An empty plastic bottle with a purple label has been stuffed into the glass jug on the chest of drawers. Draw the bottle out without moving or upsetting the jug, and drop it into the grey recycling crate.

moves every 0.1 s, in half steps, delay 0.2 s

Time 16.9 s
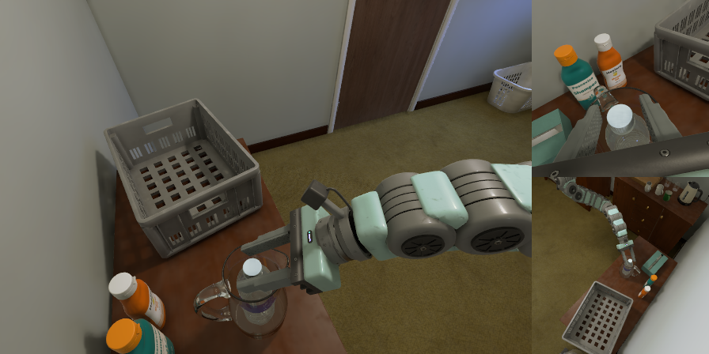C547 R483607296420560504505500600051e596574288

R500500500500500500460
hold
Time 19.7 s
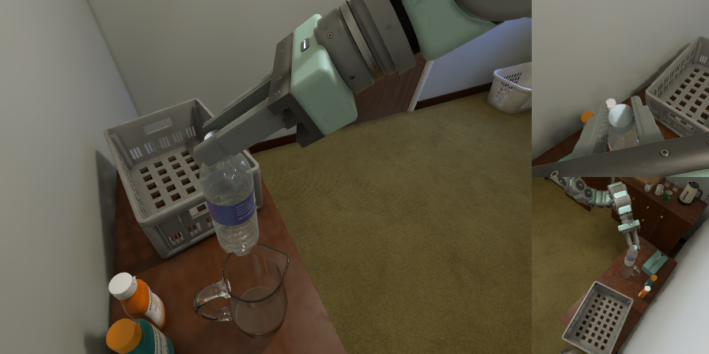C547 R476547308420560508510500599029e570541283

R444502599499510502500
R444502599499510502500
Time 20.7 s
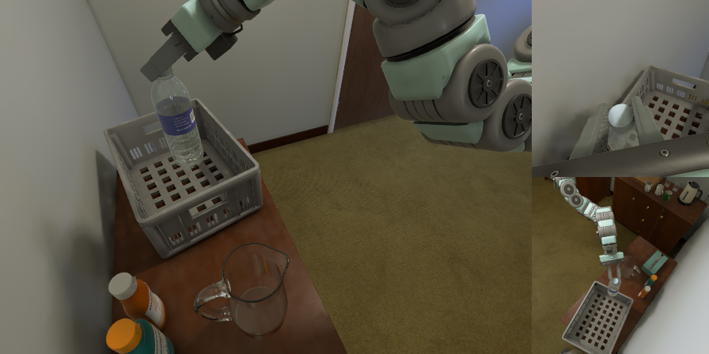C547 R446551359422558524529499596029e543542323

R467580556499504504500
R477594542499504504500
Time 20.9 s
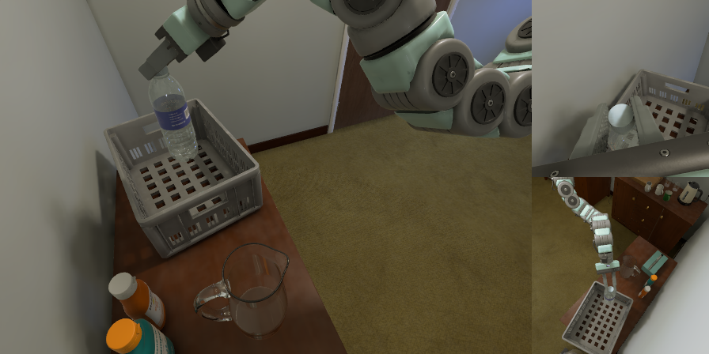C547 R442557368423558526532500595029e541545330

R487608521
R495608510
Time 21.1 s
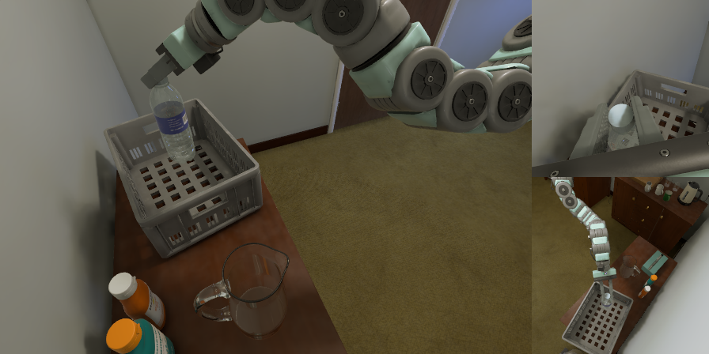C547 R439567373423557528534500594029e541551335

R500604500
R501600498
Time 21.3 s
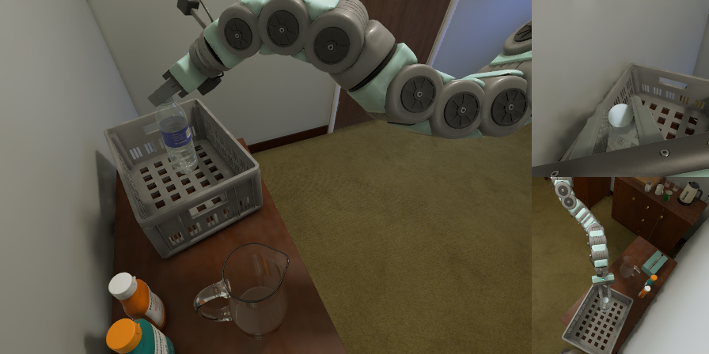C547 R438578374423557528534500594029e543558336

R501584498
R501568496500500500500
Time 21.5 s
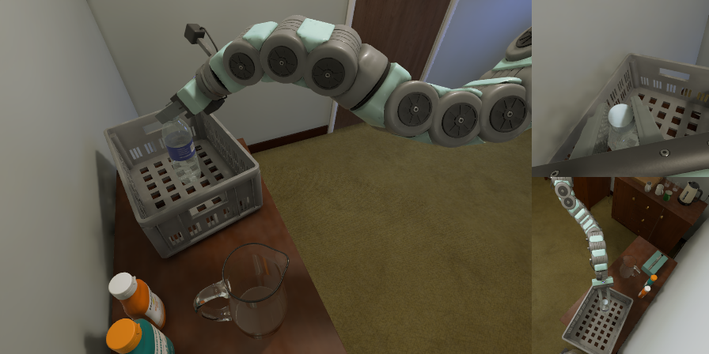C547 R438589374423557528534500594029e545564337

R500552494
R501542496
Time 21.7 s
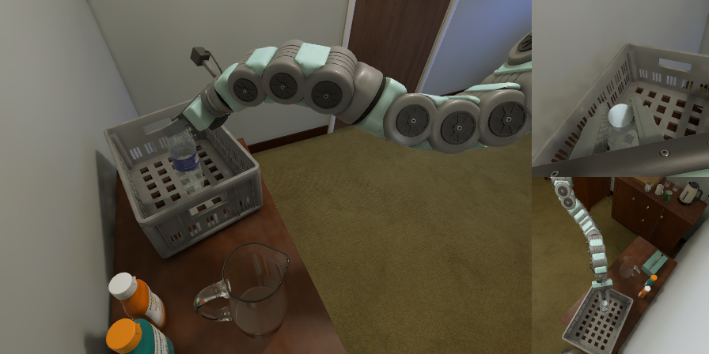C547 R438596374423557528534500594029e547567338

R500530500
R500520500
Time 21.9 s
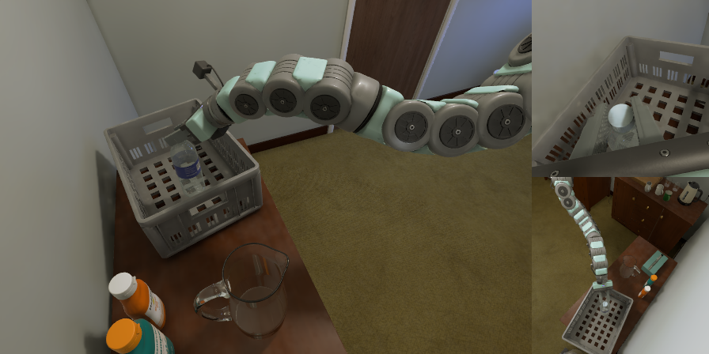C547 R438601374423557528534500594029e548570338

R502512499
hold
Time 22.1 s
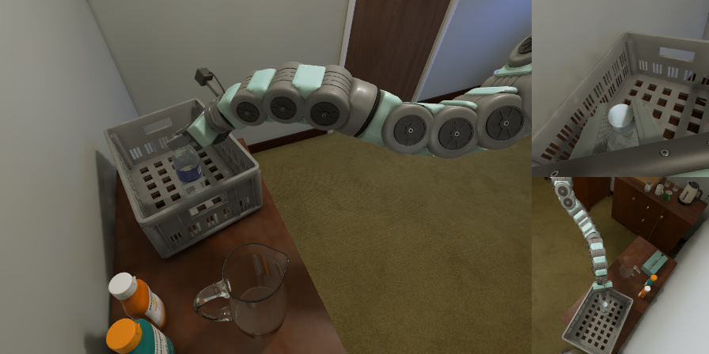C547 R438603374423557528534500594029e548571339

hold
R499500498
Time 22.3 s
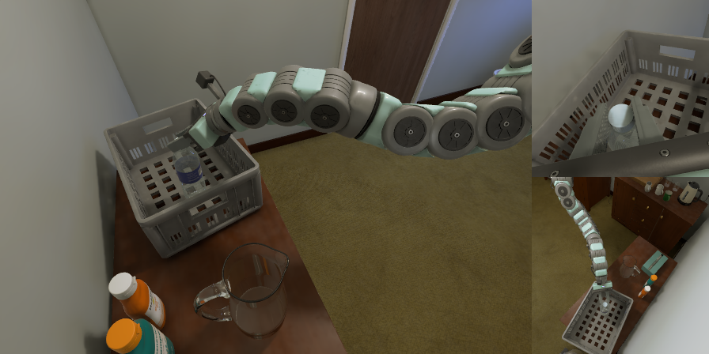C547 R438604374423557528534500594029e548571339

hold
R500500500500500500519
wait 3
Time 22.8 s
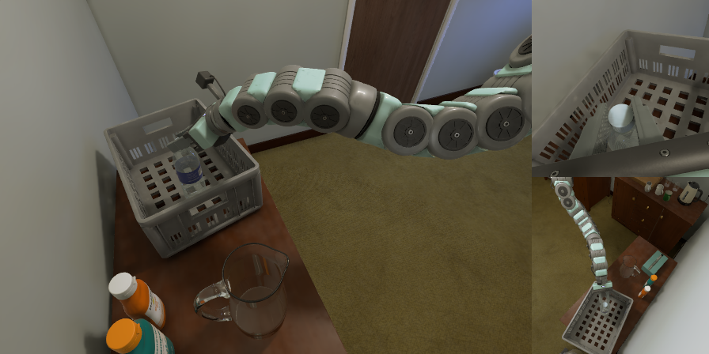C547 R438604374423557528534500594029e548571339

hold
hold
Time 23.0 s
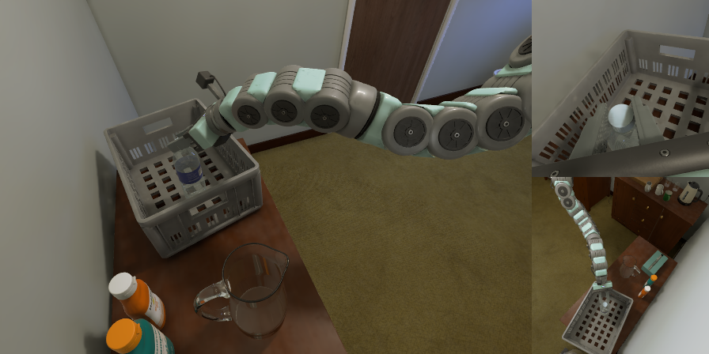C547 R438604374423557528534500594038e548571339

hold
hold
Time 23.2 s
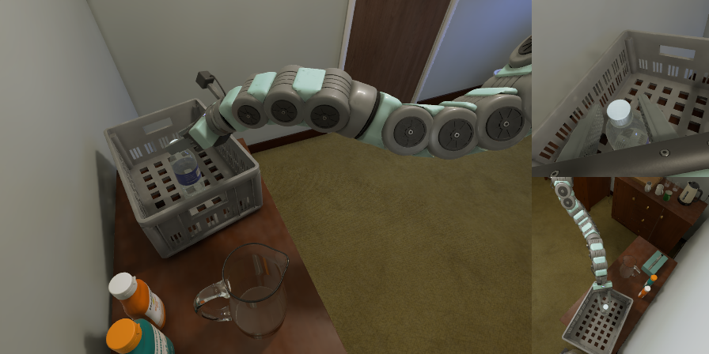C547 R438604374423557528534500594048e548571339

R503494497500500500540
R513484494500500500540e507492483
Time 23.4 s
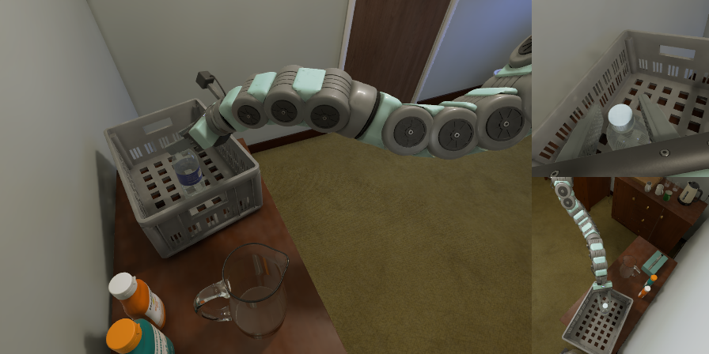C547 R438604374423557528534500594048e548571339

R524470490500500500540
R533456490500500500540
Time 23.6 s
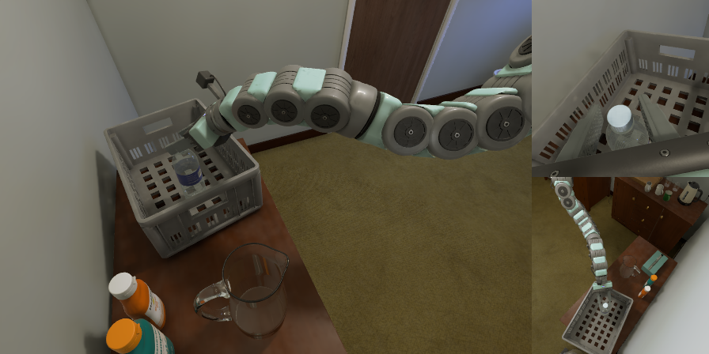C547 R439603373423557528534500594048e549571337

R536442487502500499540
R536430487502500499540
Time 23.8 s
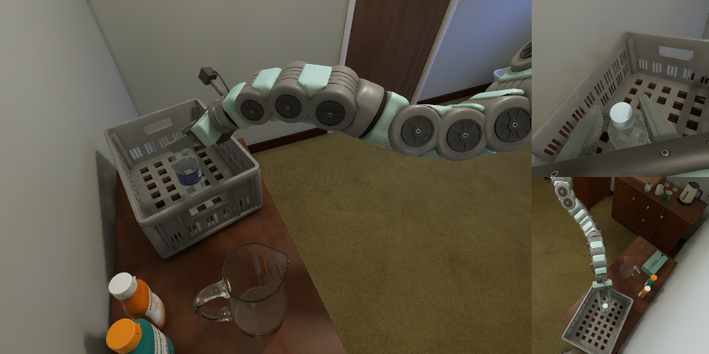C547 R442599372422557527534501594055e551569333

R533430486500502500540
R528440489500502500532
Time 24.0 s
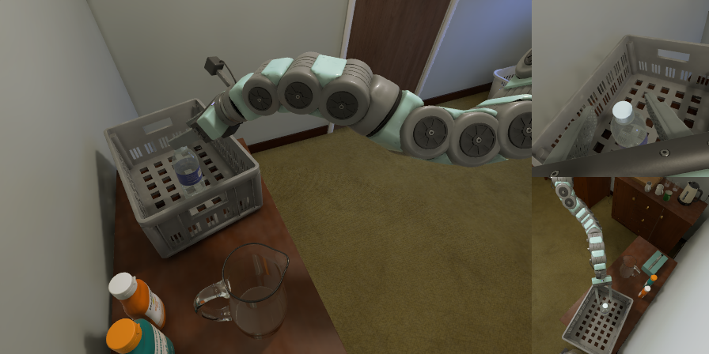C547 R446593371422557527533500594073e553567330

R519450492
R513466494
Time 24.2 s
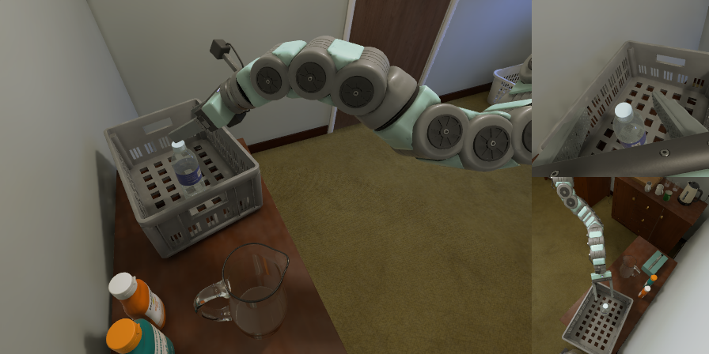C547 R450585370422556527534501594089e554564326

R508476498
hold
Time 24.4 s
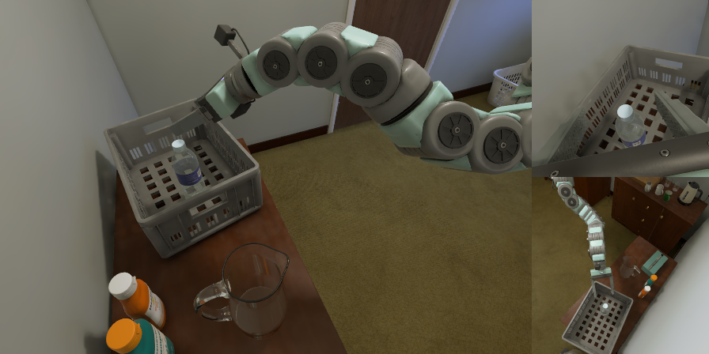C547 R452581369422557527534501594096e554562325

hold
hold
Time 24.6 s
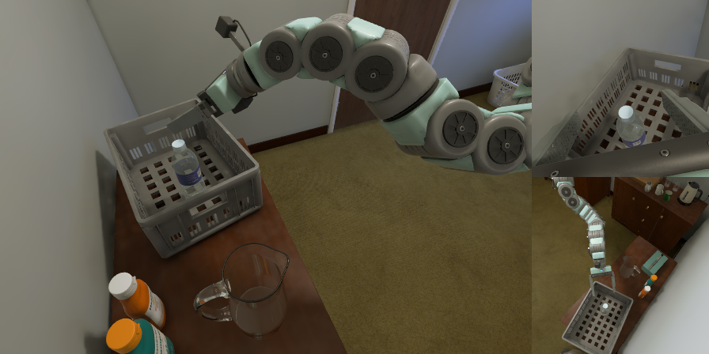C547 R452579369422556528534500594110e554562325

hold
hold
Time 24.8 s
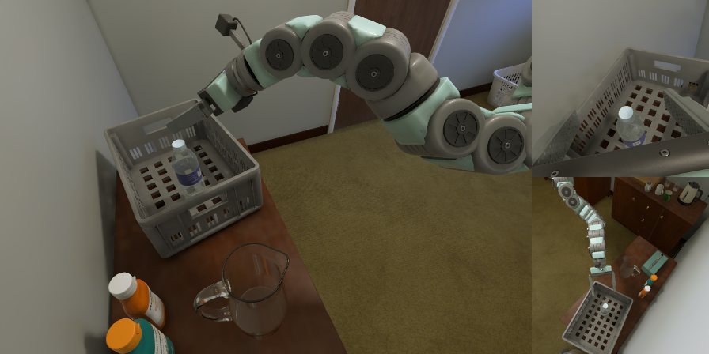C547 R452579369422557528534500594110e553562325

hold
hold
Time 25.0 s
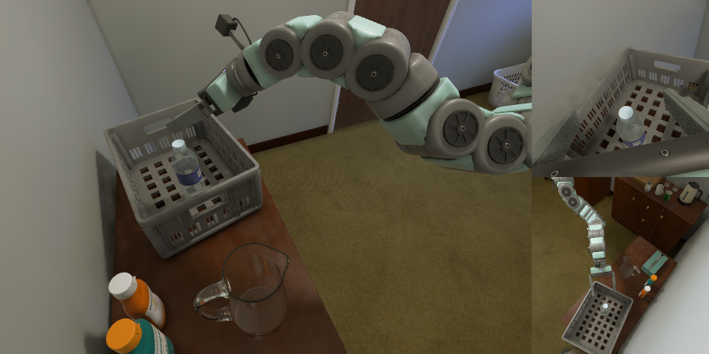C547 R452579369422557528534500594110e553562325

hold
hold
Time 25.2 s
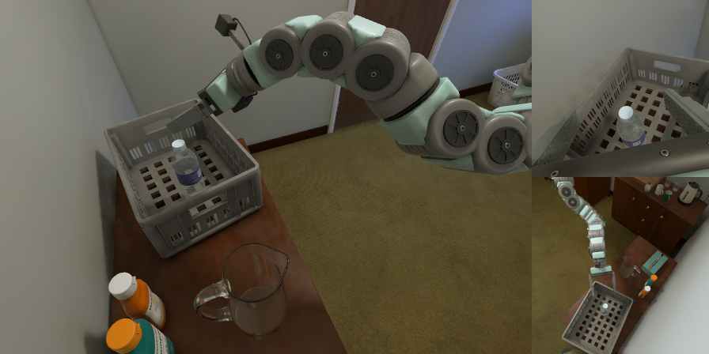C547 R452579369422557528534500594110e553562325

hold
hold
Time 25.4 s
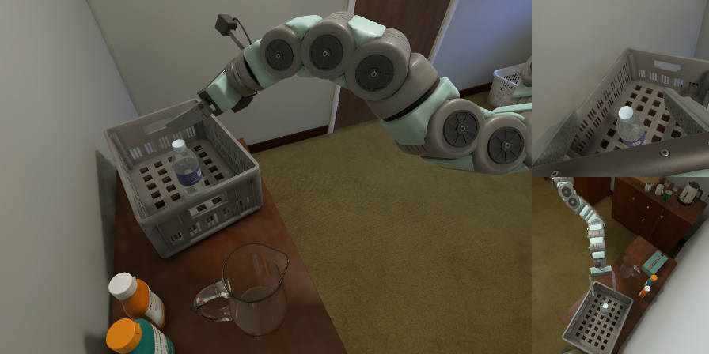C547 R452579369422557528534500594110e553562325

done
